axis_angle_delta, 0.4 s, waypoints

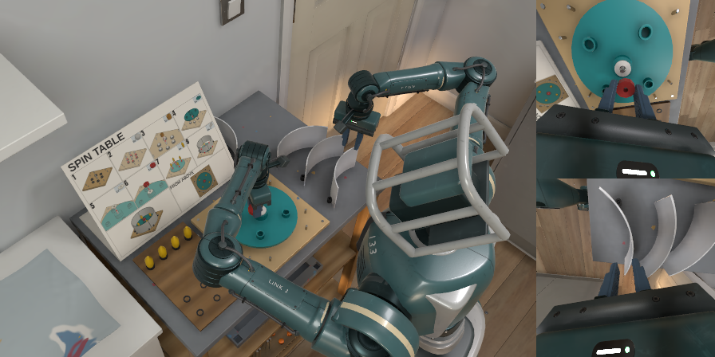R 337 -316 152, 0 0 -100, 99 14 0, 24. L 456 -20 105, 0 1 -100, -81 58 0, 29. Base. Camera 12 646 1282, 31 -52 -80, -84 -54 2

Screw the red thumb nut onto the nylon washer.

right position: 0.0 0.0 0.0
left position: -0.4 -2.4 -0.3; rotation: -0.04 0.01 1.00 7.7; gripper: 0.0
base: 0.0 0.0 0.0
